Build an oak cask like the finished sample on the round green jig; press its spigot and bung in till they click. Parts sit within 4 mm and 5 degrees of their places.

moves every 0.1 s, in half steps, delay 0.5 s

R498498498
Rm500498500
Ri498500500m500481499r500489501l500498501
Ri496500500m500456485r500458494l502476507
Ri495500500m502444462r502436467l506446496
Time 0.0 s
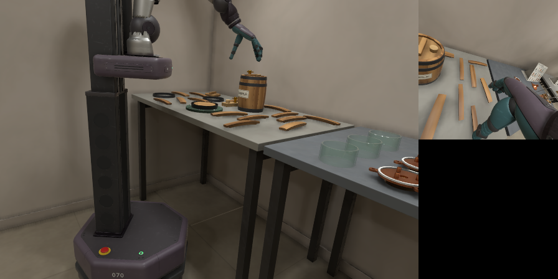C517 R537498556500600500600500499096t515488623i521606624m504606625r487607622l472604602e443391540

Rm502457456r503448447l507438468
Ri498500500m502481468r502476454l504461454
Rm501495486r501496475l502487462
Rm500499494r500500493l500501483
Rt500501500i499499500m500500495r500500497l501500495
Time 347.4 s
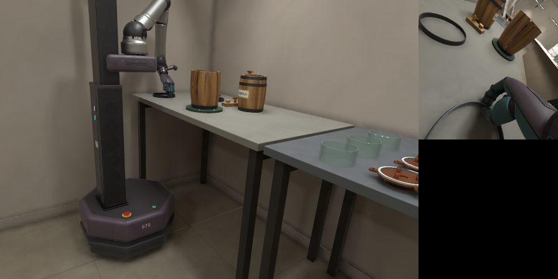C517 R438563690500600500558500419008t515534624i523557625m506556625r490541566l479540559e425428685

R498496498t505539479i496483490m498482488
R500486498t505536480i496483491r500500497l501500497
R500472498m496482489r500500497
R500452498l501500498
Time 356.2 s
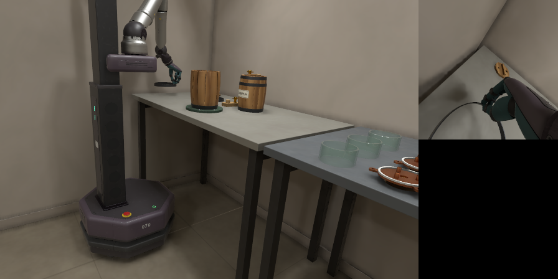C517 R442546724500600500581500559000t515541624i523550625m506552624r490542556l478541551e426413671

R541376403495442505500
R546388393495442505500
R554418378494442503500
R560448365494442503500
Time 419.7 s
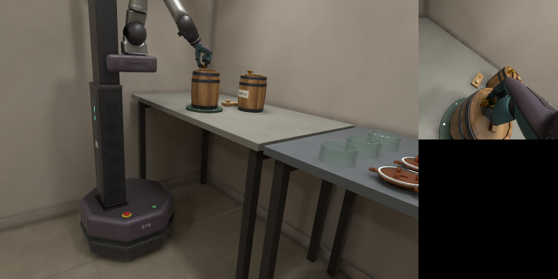C517 R492515616503600504584495553000t515536624i516557626m506545563r489543556l478541551e419392603

hold
hold
hold
R498500500
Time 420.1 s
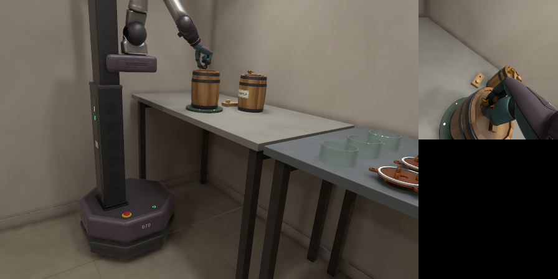C517 R492516616503600504584495554000t515536624i516557626m506545563r489543556l478541551e420393603

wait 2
Rt502514495i503485494
Rt500499500i500499500
Rt500498500i500502500
Rt500496500i499504500
Rt500490500i499511499m500500502r500499502l500499501
R498496500t500479500i499522499m500501504r500498504l500499504
R500476500t500485500i499519499m500499507r500499503l500499503
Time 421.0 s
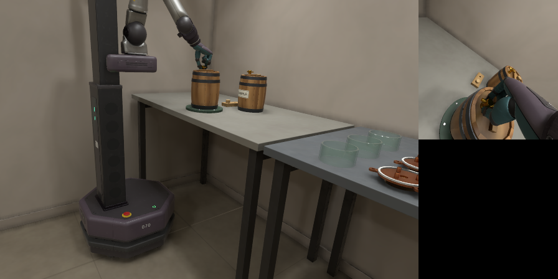C517 R492516616503600504584495553001t515535624i516557626m506545563r489543556l478541551e420393602

R502454500500502500500t500490500i500510500m500500506r500499507l501499505
R511444509500510500500t500498500i500501500m500499505l501500503
R523450521500520500500t500500501i500498500m500499504l500500503
R542470534500534502500i500498500m500499503l500500502
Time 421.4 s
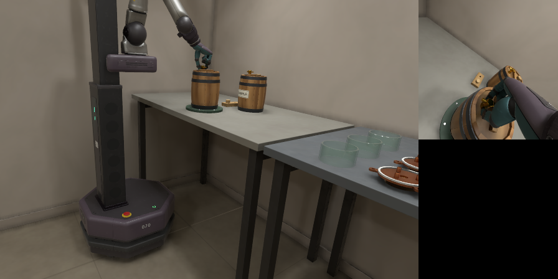C517 R491516616503600504584495554011t515528624i515565625m506545564r490542557l478541552e420393602

R559488546498546502500r500500501
R559498546498548502500m500500501
R547500539500538500500l501500501
R533500527500526500500
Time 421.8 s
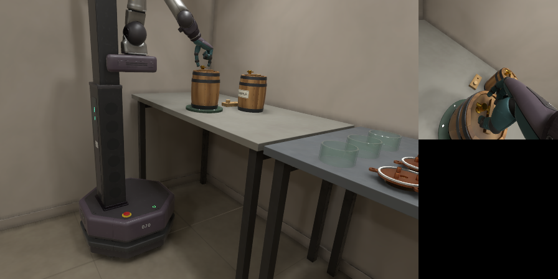C517 R492508617503600504586495551031t515515624i515579625m506544571r490541564l478540557e414391608

R526500520500520500500
R522500517500520500500l500499501
R522502519500520500500
R522502519500518500500
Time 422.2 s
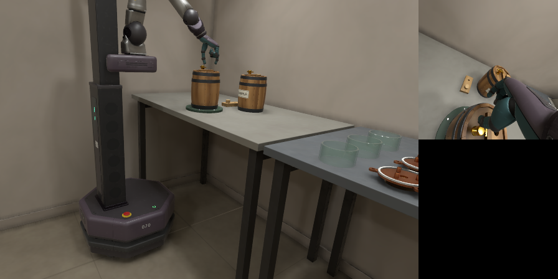C517 R502506624503600502596497527030t515516625i515577625m506543574r490541566l478540559e414391611

R522502519500518500500
R520502517500518500500
R522502519500520500500e511510566
R527510522500528500500e517520587
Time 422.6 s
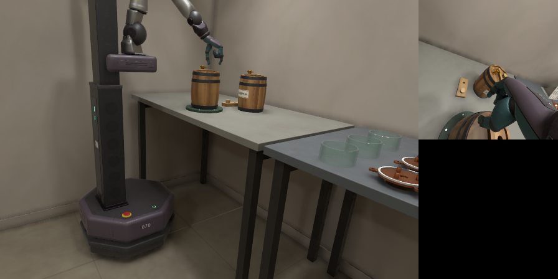C517 R507507628503600502599497513030t515516625i515577625m506543574r490541566l478539560e418391615

R531520524500534502500e521532614
R535524527498540502500e523544630
R537528529498542500500e520556638
R538552531498554500500e530584657
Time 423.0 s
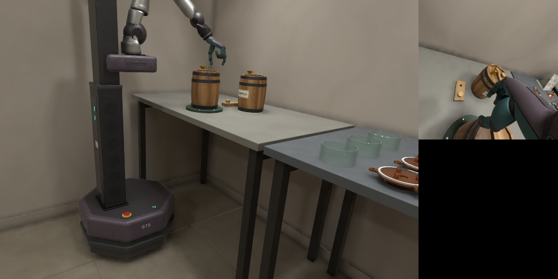C517 R511507632503600502600497502030t515516625i515577625m506543574r490541566l478539560e421392625

R540582532500566500500e538622674
R540606532500578502500e543658677
R540618530500582502500
R537624527500580500500
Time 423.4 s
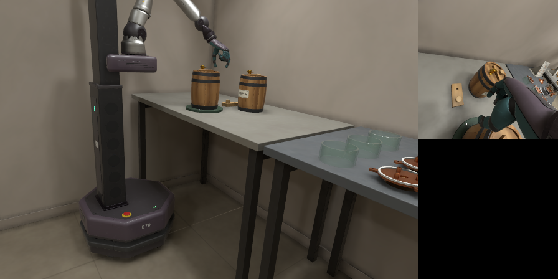C517 R517511636501600500598499481030t515516625i515577625m506543574r490541566l478539560e425397643

R531626522502572500500
R520610515502552500500
R509586505502528500500
R502550500500510500500
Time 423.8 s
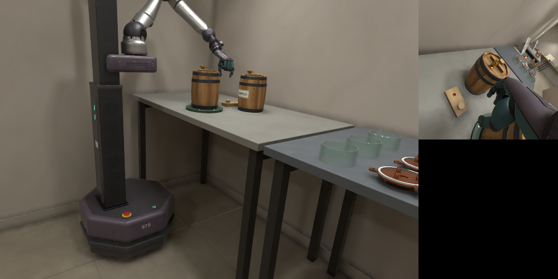C517 R524525642500600500582500443030t515516625i515577625m506543574r490541566l478539560e432416672

hold
R500506498
hold
hold
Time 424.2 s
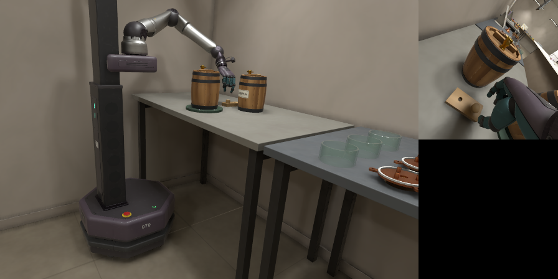C517 R530547646500600500554500416030t515516625i515577625m506543574r490541566l478539560e440447690

hold
hold
R499498496
R501496496
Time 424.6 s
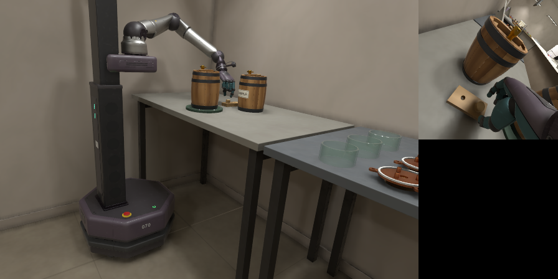C517 R530551646500600500551500414030t515516625i515577625m506543574r490541566l478539560e441453692

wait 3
R498516498t500504499i500497500
R499534496t500506499i500496500
R499544496t500505500i500495500
R501538496t500504500i500496500
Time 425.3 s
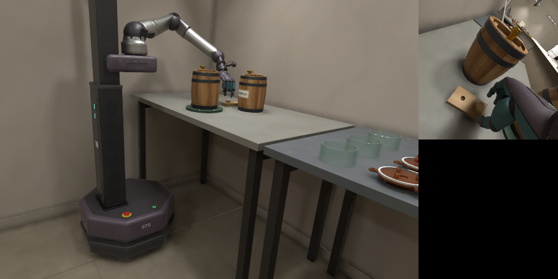C517 R530551646500600500552500414030t515516625i515577625m506543574r490541566l478539560e442453691

R500524498t500503500i500496500
Rt500504500i500496500
Rt500504500i500496500
Rt500504500i500496500
Rt500504500i500496500
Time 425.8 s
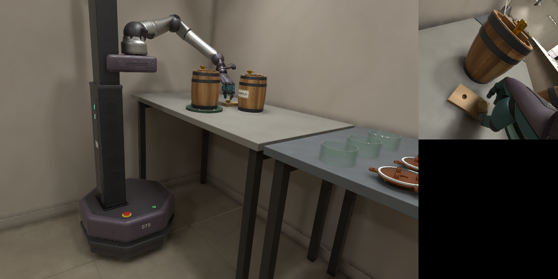C517 R530556646500600500552500414023t515521624i515574625m506543574r490541566l478539560e443456692

Rt500504500i500496500
Rt500504500i500496500
Rt500502499i500497499l501500499
R498488498t501508498i501492498m500500498r500500498l501501498
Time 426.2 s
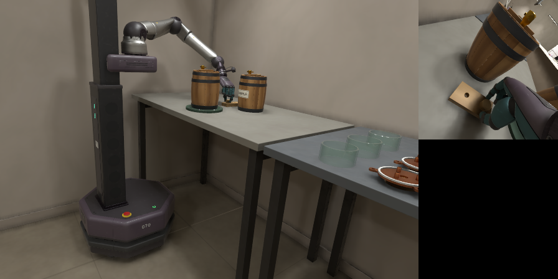C517 R530559646500600500552500414017t515525624i515569625m506543574r490541566l478539560e444458692

R498474498t501513496i502487496m500500497r500500497l501500497
R500450498t501514496i502487496m500500497l501500497
R500434498t501514496i502486496m500500497r500500497l501500497
R500422498m500500497r500500497
R498424498m500500497l500500498
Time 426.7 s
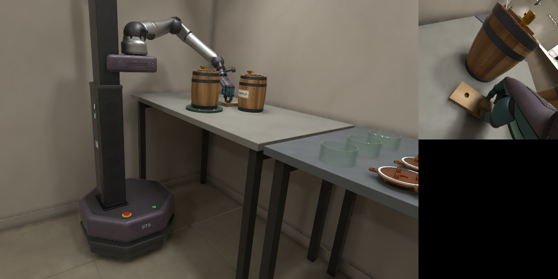C517 R530559646500600500552500414012t515528625i515566626m506543574r490541566l478539560e444458692

R498448498m500500497r500501497l500500498
hold
R500494498m500500497r500501497l500501498
hold
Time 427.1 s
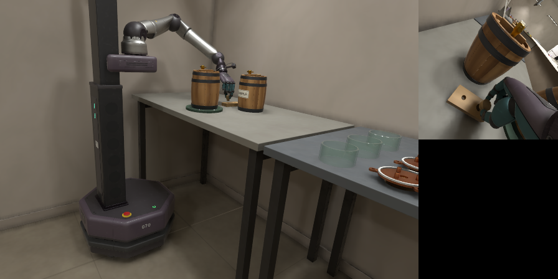C517 R530552646500600500552500414010t515529624i515565625m507544571r490540563l479539556e442453691

Rm500500497r500501498l500501498
R499496496500498500500t501516496i502484495m500501498l500501499
R495478491500486500500t502525491i504475490r500501499l500501499
R490452483500470500500t503527490i505474489m500501499l500501499
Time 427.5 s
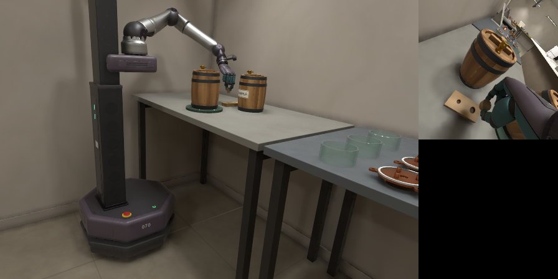C517 R530541646500600500552500414010t515529624i515565625m507544567r490541559l479539554e439446690

R482418471500448500500t502524492i504476491r500501499
R475392462500432500500t502515496i500484495
R471378458498422500500t507516496i494482494m500500499
R472374454498418500500t509521493i502478492e456336347
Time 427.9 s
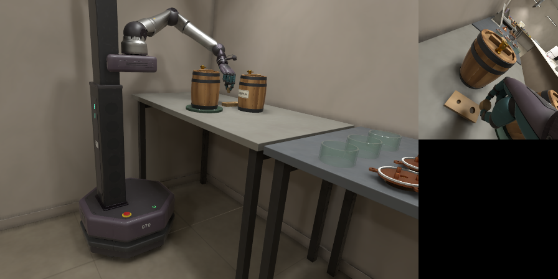C517 R530541646500600500552500415011t515529624i515565625m507544564r490542557l478541552e439446690

R466386449498418500500t506525491i504476491e455352319
R463402441500420498500t503528489i504474489e455374292
R463430441500430498500e463410306
R467458447500446498500e470446345
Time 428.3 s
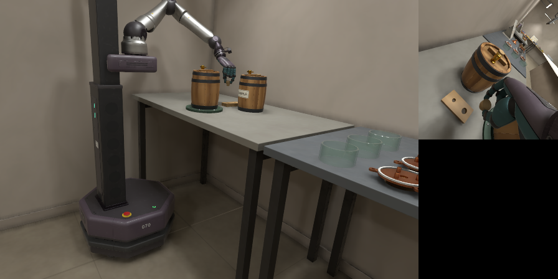C517 R528529642500600500573500432010t511530624i517564625m507545563r490543556l478542551e435428682

R470480456498458498500t505526490i498473488e479470382
R471488458498464498500t508526491i497473488e482482405
R472490456498466500500t510525490i496472487e482488423
R466492449500464500500e482492435
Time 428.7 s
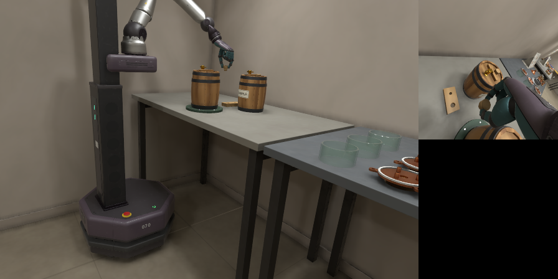C517 R522509634500600499597500476010t516529624i518564625m507545562r490543556l478542551e427400650

R461498442500458500500t512526490e485496448
R460500436500456498500i501473489
R460502434500454498500
R457510432500452498500t502528489i504475490
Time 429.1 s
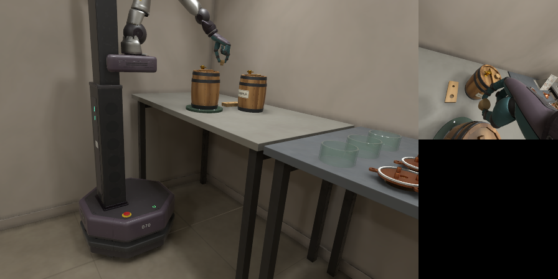C517 R516503625502600499600498505008t511531623i526563625m507545562r490543556l478542551e423393626

R455520431500450498500t497527490
R465534447500462498500
R480546467500478498500t496526490i499472488
R492538487500490500500t501526490i497471487
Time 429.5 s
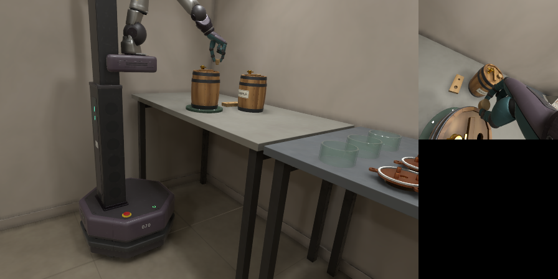C517 R510503616502600499596498529010t520529624i516563625m507545562r490543556l478542551e419391616

Rt506524491i497474488
Rt507523492i502476491
Rt503524491i504477491
R498500500t499520494i503482494
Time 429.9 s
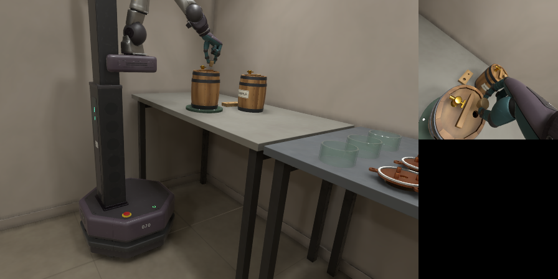C517 R502506604504600500584497555010t520530624i524564626m507545562r490543556l478542551e423392611

Rt497521493i502481493
R500506498496500501500i503480493
R502514498494500501500t498522492
R502516498494500501500t498522492i504479492
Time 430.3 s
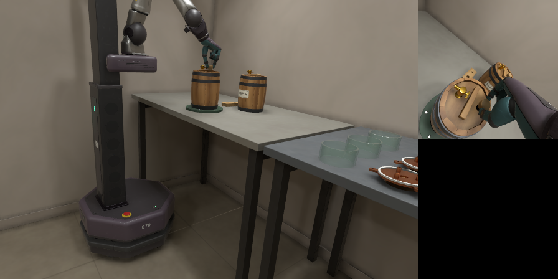C517 R501510603504600500581497558010t521529624i515564625m507545562r490543556l478542551e427394609

R500514498i504478491
R498512498t498523492i504477491
R498512500
R498510500t498525491i504475490
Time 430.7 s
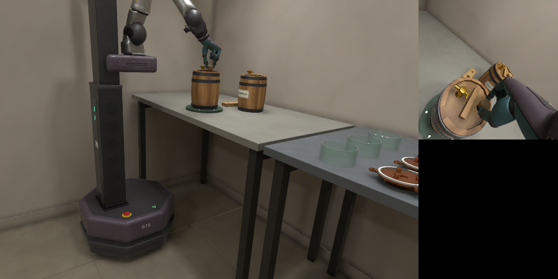C517 R501511602503600500581498558010t520529624i515564625m507545562r490543556l478542551e427394609

R498508500t499527490i505474489
Rt499527490
Rt499526490
hold
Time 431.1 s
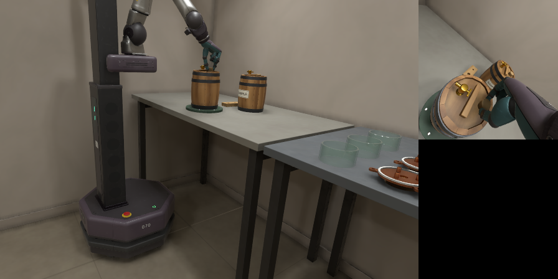C517 R502513602503600497581500558010t519530624i515564625m507545562r490543556l478542551e429394608

hold
R500502500499500506500t498526490i505473489
R502500500499500510500
hold
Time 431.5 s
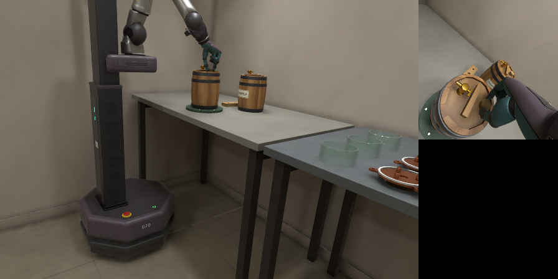C517 R502514602503600497581499558010t519530624i515564625m507545562r490543556l478542551e430394608

R500502498
R498504498500500502500
R498506498t497526490
R498508500
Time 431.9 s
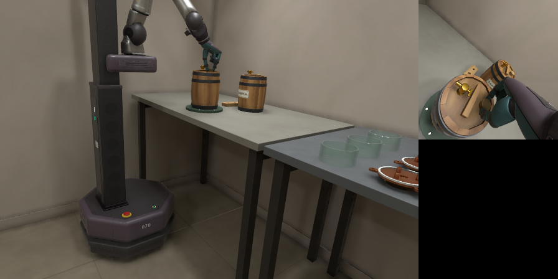C517 R502514602501600497581501558010t518530624i515564625m507545562r490543556l478542551e430395608

R498510500
hold
hold
hold
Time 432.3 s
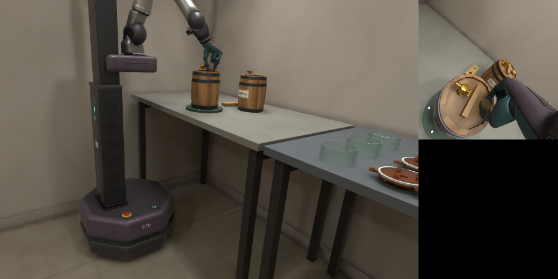C517 R502514602498600496581503558010t518530624i515564625m507545562r490543556l478542551e431395609

R498504498t500515496i503484495
R498500498t500501500i500498500
Rt500498500i500502500
R498496500t500496500i500504500
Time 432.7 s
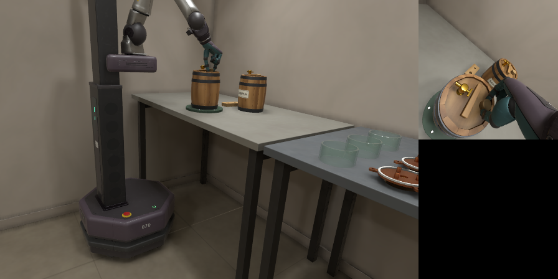C517 R502515602498600496581504558010t515530624i515564625m507545562r490543556l478542551e431395609

R498476500t500491500i500509500m500499502r500499502l500499501
R498454500t500491500i500509500m500499506r500497503l500499504
R498440500503496496500t500494500i500506500r500498506l500499503
R496442499507490491500i500501500m500500506r500500504l501499505
R494458501518474482500m499500506r500500503l501500503
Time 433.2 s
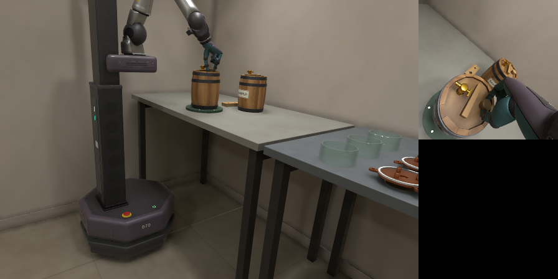C517 R502515602498600496581504558013t515528624i515566625m507545562r490543556l478542551e431395609

R492476503530460474500m499500506r500500502l500500503
R491486505541446465500r500500502l500500502
R492490503551438462500m500500502r500500502
R492492503557436463500r500500502
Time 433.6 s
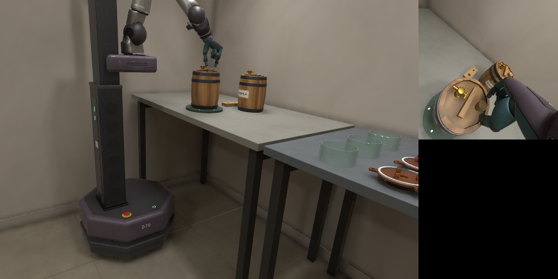C517 R502507602499600497580502559025t515519624i515575625m507544568r490540560l478540554e426393611

R492494501558438471500r500500502l501500501
R494496501549448480500
R496498501538462489500r500499501
R496498503523478495500l500499501
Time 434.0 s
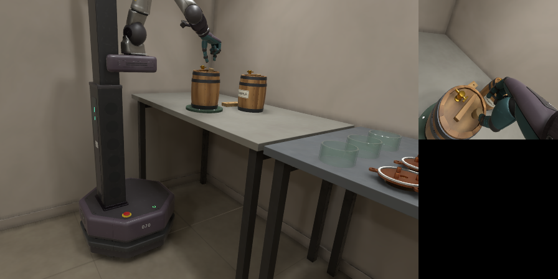C517 R501502604514597517561478576025t515519624i515574625m506543574r490541563l478540558e428394606

hold
hold
R498500502
hold
